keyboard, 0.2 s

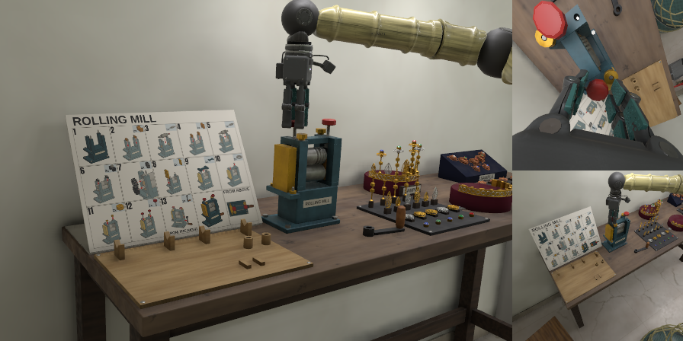R 98 149 1239, 0 100 -1, -24 -1 -97, 42. Base. Camera 400, 1 22 98, 100 -4 0

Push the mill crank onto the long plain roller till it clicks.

> d1 r15
